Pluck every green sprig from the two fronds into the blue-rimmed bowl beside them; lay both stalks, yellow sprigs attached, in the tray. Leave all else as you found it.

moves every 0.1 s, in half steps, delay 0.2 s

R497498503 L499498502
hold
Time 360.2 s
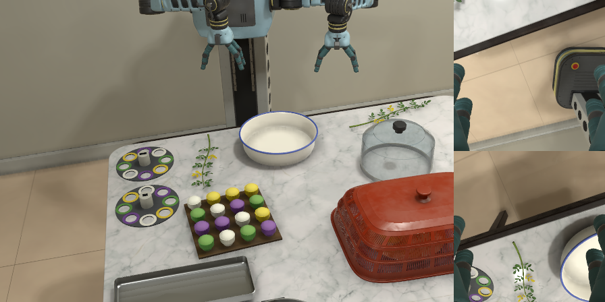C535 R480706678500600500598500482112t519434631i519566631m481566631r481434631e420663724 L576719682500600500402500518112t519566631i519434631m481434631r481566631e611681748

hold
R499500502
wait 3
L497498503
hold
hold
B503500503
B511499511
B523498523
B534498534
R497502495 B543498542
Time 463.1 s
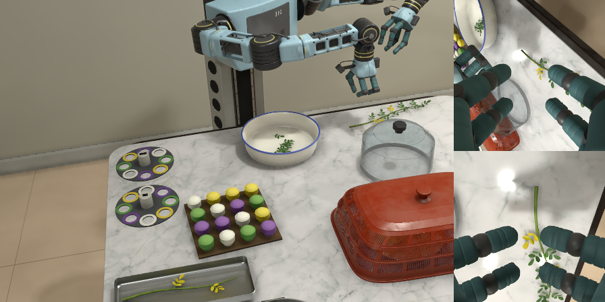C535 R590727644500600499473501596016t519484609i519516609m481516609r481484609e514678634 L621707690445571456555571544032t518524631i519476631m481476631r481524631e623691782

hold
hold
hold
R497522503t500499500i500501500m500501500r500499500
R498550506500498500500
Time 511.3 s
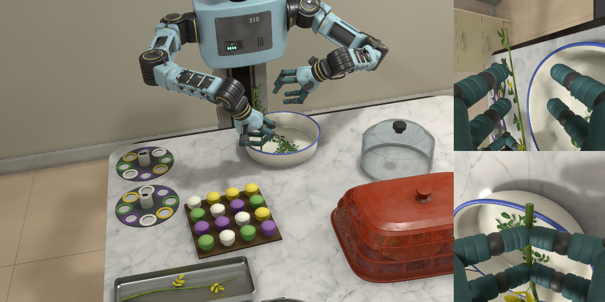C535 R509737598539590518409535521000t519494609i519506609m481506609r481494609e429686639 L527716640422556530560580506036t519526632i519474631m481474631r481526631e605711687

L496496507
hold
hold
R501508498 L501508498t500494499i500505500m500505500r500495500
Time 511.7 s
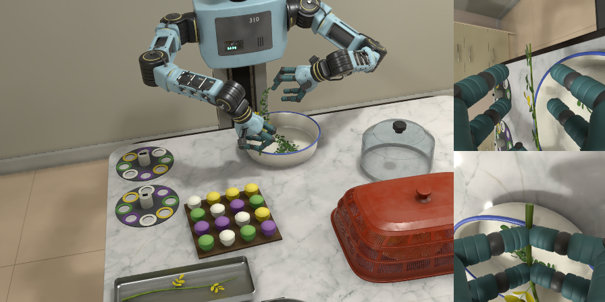C535 R509739597538591515410533528000t519494609i519506609m481506609r481494609e429686639 L526715642423552536557582504036t519526632i519474631m481474631r481526631e604712686

R501518496 L499520496
R502526494 L492530498t500494500i500505500
R501524496 L482536504t500499500
R502520501 L470536513500498500500t500494498i500509497m500509497r500491497
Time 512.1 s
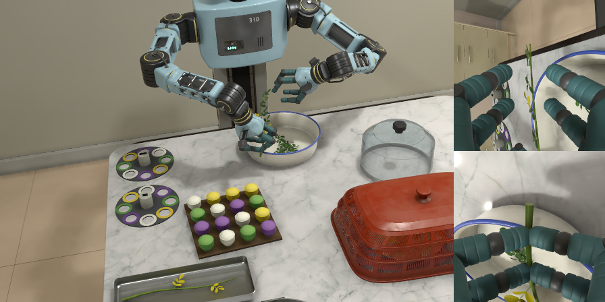C535 R509741597538591515410533528000t519494609i519506609m481506609r481494609e430687639 L526717642423552536557582504027t519521631i519478631m481478631r481522631e603712686

R501516502 L462536517t500497499i500504499m500504499r500496499
L459530520502498501500t500492498i500511497m500511497r500489497
L462528519t499500500i500501500m500501500r500499500
L469522517t500503502i500496502m500496502r500504502
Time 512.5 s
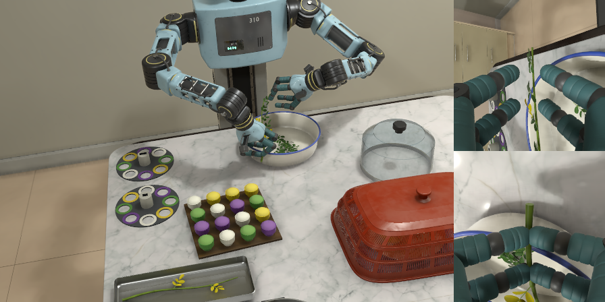C535 R509744596538591515410533528000t519494609i519506609m481506609r481494609e431689639 L521723643422552536557582505017t519517630i519484630m481484629r481516629e602715687

L476516512
Lt500503501
hold
L498500501i500499500
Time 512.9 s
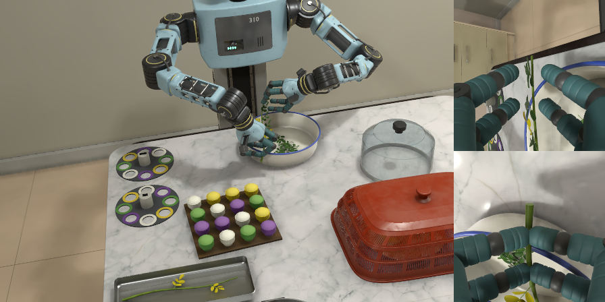C535 R509744596538591515410533528000t519494609i519506609m481506609r481494609e431689639 L516727646422551536557582505020t519518631i519482631m481482631r481518631e601718687

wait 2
Lt500493501i500504501m500504501r500506500
hold
Lt500492500i500505500m500505500r500506500
Lt500494499i500506499m500506499r500506500
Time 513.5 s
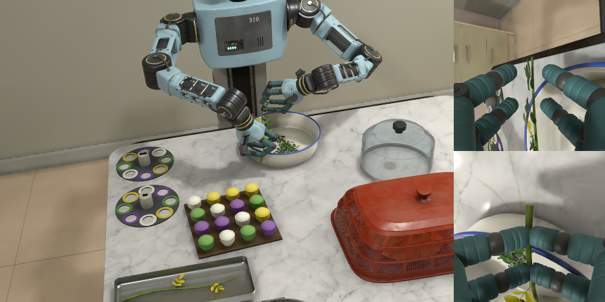C535 R509744596538591515410533528000t519494609i519506609m481506609r481494609e431689639 L515728646422551536557582506017t519516632i519483632m481483632r481521631e601718687

Li500507499r500506500
Li500506499r500506500
Li500505499m500501500
Li500506498r500502500
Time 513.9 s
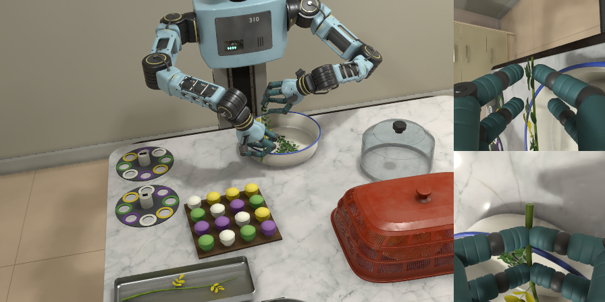C535 R509744596538591515410533528000t519494609i519506609m481506609r481494609e431689639 L515728646422551536557582506005t519509631i519488631m481488631r481528631e601718687

Lt500499500i500507498
Lt500498500i500508497
Ri500490492m500490492 Lt500497499i500508496
Lt500496498
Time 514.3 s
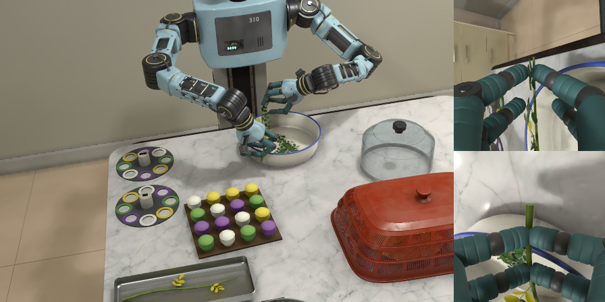C535 R509744596538591515410533528000t519494609i519506609m481506609r481494609e431689639 L515728646422551536557582506001t519509632i519492631m481489631r481531631e601718687

Lt500495498
L499498502502500499500t500494498i500508497
L498496499512496495500
L496494499525490490500
